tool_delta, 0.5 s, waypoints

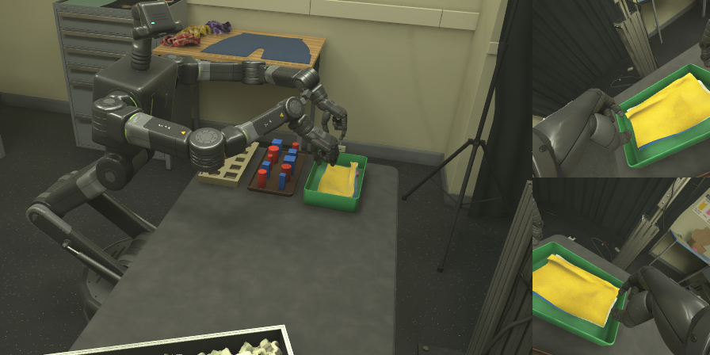R 224 786 1432, 14 99 10, 96 -11 -26, 16, tips 15 25 124, 15 68 125, 6 43 74, -10 40 66, -21 39 60. L 277 786 1627, 7 99 -14, -96 11 25, 16, tips 15 -25 124, 16 -68 126, 6 -44 74, -10 -40 66, -21 -39 60. Base. Camera 932, 2 51 86, 100 -4 0

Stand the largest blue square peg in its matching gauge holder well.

R503498498500500500501t500500500i500500500m500500499r500500500l500500500 L498502498500500500501t500500500i499500499m499500500r500500500l499500499 B436582501
